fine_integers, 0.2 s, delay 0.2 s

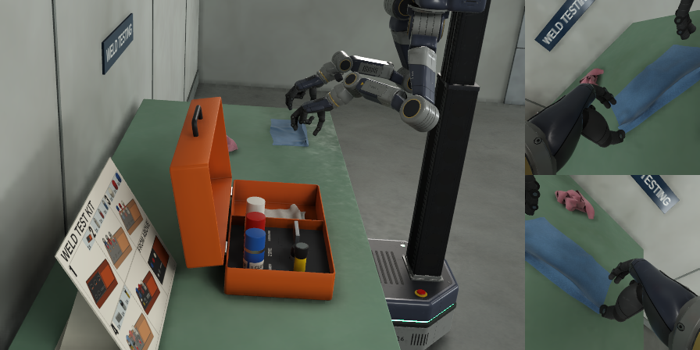R 430 -116 58, 19 2 -98, 97 14 20, 54, tips 15 12 124, 24 82 126, 6 81 126, -10 40 66, -21 39 59. L 418 121 58, 20 -2 -98, -97 13 -20, 55, tips 15 -12 124, 24 -82 125, 6 -82 125, -10 -40 66, -21 -39 60. Base. Camera 617 2332 837, -2 -92 -40, -100 0 7
42991,-11577,5794,19586,22708,2145,5440,1539,1195,12434,2366,8151,12571,612,8120,12563,-1006,4034,6569,-2097,3894,5927,41781,12148,5757,-19696,22597,-2173,5461,1511,-1208,12400,2369,-8161,12542,616,-8177,12495,-984,-4046,6579,-2133,-3885,5954,0,0,0

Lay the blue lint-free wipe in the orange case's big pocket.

43561,-11607,7106,19138,23705,1721,5473,1545,1204,12436,2370,8190,12559,608,8104,12559,-1019,4019,6503,-2128,3939,5887,41773,12198,7033,-19280,23586,-1694,5466,1507,-1204,12385,2401,-8174,12498,597,-8100,12557,-986,-4048,6592,-2068,-3966,5876,0,10,0
